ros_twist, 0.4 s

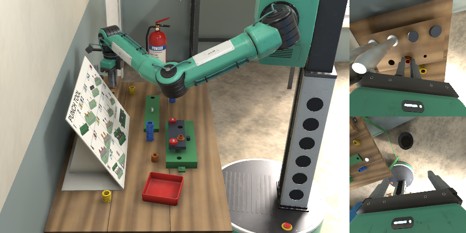R 477 -243 336, 0 0 -100, 0 -100 0, 110. L 698 139 70, 0 0 -100, -22 -98 0, 15. Base. Camera 233 1751 962, 11 -84 -53, -99 -14 2

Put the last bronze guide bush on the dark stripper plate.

right_twist: {linear: {x: 0.000, y: 0.000, z: 0.000}, angular: {x: 0.00, y: 0.00, z: 0.00}}
right_gripper: {position: 0.110}
left_twist: {linear: {x: -0.005, y: 0.006, z: 0.045}, angular: {x: 0.00, y: 0.00, z: 0.00}}
left_gripper: {position: 0.000}
cmd_vel: {linear: {x: 0.000, y: 0.000}, angular: {z: 0.000}}
